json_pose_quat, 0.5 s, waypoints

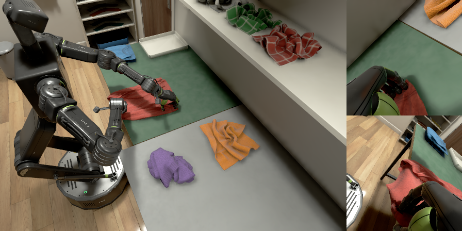R 281 -129 821, 0 0 -100, 18 98 0, 27, tips 15 26 124, 21 68 125, 4 67 125, -12 64 122, -28 68 109. L 568 -187 816, 2 0 -100, -99 10 -2, 54, tips 14 -9 124, 21 -79 126, 4 -78 125, -13 -77 122, -28 -79 109. Base. Camera 201 -1016 1803, 28 59 -76, 91 -42 0
{"right": {"position": [0.281, -0.129, 0.821], "rotation": [0.001, -0.090, -0.996, 0.001], "gripper": 0.027, "thumb": [0.015, 0.026, 0.124], "index": [0.021, 0.068, 0.125], "middle": [0.004, 0.067, 0.125], "ring": [-0.012, 0.064, 0.122], "little": [-0.028, 0.068, 0.109]}, "left": {"position": [0.568, -0.187, 0.816], "rotation": [0.008, -0.669, 0.743, -0.005], "gripper": 0.054, "thumb": [0.014, -0.009, 0.124], "index": [0.021, -0.079, 0.126], "middle": [0.004, -0.078, 0.125], "ring": [-0.013, -0.077, 0.122], "little": [-0.028, -0.079, 0.109]}, "base": [0.000, 0.000, 0.000]}

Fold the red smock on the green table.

{"right": {"position": [0.281, -0.129, 0.822], "rotation": [0.004, -0.094, -0.996, 0.000], "gripper": 0.013, "thumb": [0.015, 0.032, 0.124], "index": [0.021, 0.060, 0.125], "middle": [0.004, 0.059, 0.125], "ring": [-0.012, 0.053, 0.121], "little": [-0.028, 0.058, 0.109]}, "left": {"position": [0.568, -0.186, 0.813], "rotation": [0.009, -0.669, 0.743, -0.005], "gripper": 0.034, "thumb": [0.015, -0.010, 0.124], "index": [0.021, -0.069, 0.126], "middle": [0.004, -0.069, 0.125], "ring": [-0.012, -0.067, 0.122], "little": [-0.028, -0.070, 0.109]}}
